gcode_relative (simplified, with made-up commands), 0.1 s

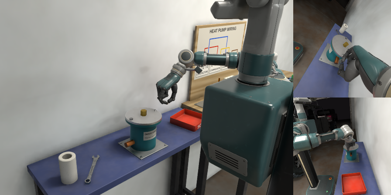R 490 -191 952, 0 5 -100, 17 98 5, 3, tips 18 34 106, 19 57 108, 7 45 63, -10 43 56, -22 42 51. Camera -198 606 1407, 66 -65 -38, -69 -72 2

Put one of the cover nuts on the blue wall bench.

G91 G1 X-0.8 Y-3.6 Z-0.3 A-0.1 B-0.1 C-4.3 S0.0
